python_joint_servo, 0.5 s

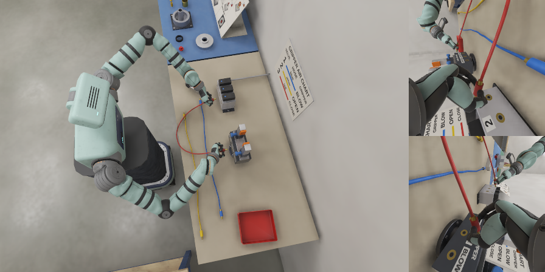R joints 44 42 -23 99 82 -66 -52, 604 -156 88, 72 1 -70, -1 100 0, 5, tips 15 26 90, 15 49 92, 5 38 53. L joints 103 64 -115 99 -15 0 59, 602 155 85, 69 -1 -72, 2 100 0, 5, tips 16 -26 91, 16 -50 92, 5 -38 52. Torso joints 232. Base. Camera 445 -431 1227, 6 31 -95, 98 -18 0
right.servo_j([0.767, 0.739, -0.400, 1.726, 1.431, -1.143, -0.902])
right.gripper.move(0.005)
right.move_thumb(0.015, 0.026, 0.090)
right.move_index(0.015, 0.049, 0.092)
right.move_middle(0.005, 0.038, 0.053)
left.servo_j([1.804, 1.112, -2.015, 1.732, -0.258, 0.003, 1.032])
left.gripper.move(0.005)
left.move_thumb(0.016, -0.026, 0.091)
left.move_index(0.016, -0.050, 0.092)
left.move_middle(0.005, -0.038, 0.052)
torso.move(0.232)
base.move(0.000, 0.000, 0.000)

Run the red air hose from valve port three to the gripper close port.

right.servo_j([0.860, 0.709, -0.458, 1.542, 1.598, -1.233, -0.920])
right.gripper.move(0.000)
right.move_thumb(0.016, 0.031, 0.088)
right.move_index(0.016, 0.044, 0.089)
left.servo_j([1.781, 1.016, -2.026, 1.560, -0.259, 0.218, 1.026])
left.gripper.move(0.000)
left.move_thumb(0.017, -0.032, 0.089)
left.move_index(0.016, -0.045, 0.089)
